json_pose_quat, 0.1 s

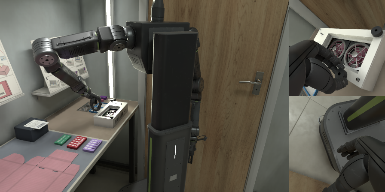R 0 -290 511, 29 -49 -82, -41 71 -57, 81, tips 13 -10 103, 18 89 104, 3 90 105, -11 90 102, -24 88 86. L 275 268 859, 0 1 -100, -26 97 1, 14, tips 13 -25 104, 20 -51 106, 5 -52 106, -9 -36 47, -18 -35 43. Base. Camera -882 587 1400, 81 -46 -36, -48 -88 2
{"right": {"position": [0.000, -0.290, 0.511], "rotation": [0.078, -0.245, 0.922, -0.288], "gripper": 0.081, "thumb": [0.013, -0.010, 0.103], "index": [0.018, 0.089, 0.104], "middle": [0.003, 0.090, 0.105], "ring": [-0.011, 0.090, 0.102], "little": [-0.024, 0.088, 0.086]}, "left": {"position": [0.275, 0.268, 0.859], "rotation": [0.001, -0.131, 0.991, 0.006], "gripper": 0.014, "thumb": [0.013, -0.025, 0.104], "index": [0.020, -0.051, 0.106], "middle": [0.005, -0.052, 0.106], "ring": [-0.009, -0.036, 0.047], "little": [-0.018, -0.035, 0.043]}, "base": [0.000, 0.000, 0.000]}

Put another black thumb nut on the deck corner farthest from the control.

{"right": {"position": [0.000, -0.291, 0.511], "rotation": [0.078, -0.245, 0.923, -0.288]}, "left": {"position": [0.258, 0.278, 0.860], "rotation": [-0.003, -0.130, 0.991, 0.007], "gripper": 0.000, "thumb": [0.014, -0.035, 0.101], "index": [0.019, -0.046, 0.104], "middle": [0.005, -0.047, 0.104], "little": [-0.018, -0.034, 0.043]}}
